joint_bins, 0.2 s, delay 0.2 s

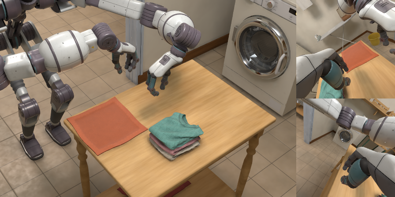R joints 126 21 -82 100 99 -63 -13, 652 184 933, 0 -2 -100, -2 100 -2, 22, tips 21 37 153, 30 79 155, 6 80 154. L joints 115 36 -56 68 103 -92 -57, 868 206 954, 0 0 -100, -2 100 0, 22, tips 21 -37 153, 30 -79 154, 6 -79 154. Torso joints 282. Base. Camera 1869 -675 2073, -58 48 -66, 62 79 3

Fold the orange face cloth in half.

126 132 128 128 129 126 124 64 128 127 128 128 129 128 128 130 128 126 124 129 127 127 132 129 63 128 129 128 128 127 128 128 127 128 128 128 128 128
